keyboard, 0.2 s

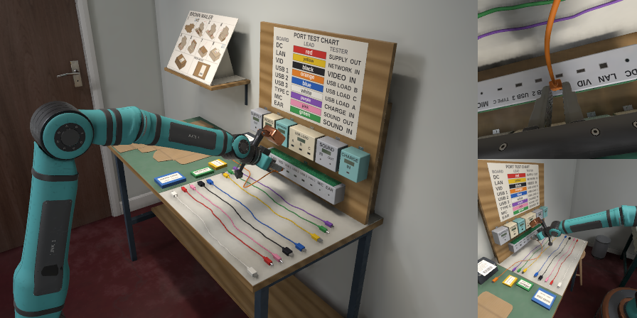R 134 668 1306, 68 57 46, -56 -1 83, 16. Base. Camera 781, 0 44 90, 100 1 0

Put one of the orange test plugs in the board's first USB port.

> x16
